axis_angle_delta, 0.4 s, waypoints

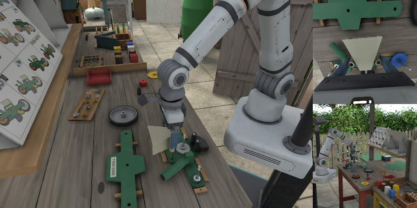R 317 402 88, 0 0 -100, 67 -74 0, 91. Base. Camera 101 865 568, 41 -71 -57, -87 -50 0

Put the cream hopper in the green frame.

position: 0.0 0.0 -0.3; gripper: 8.4
base: 0.0 0.0 0.0
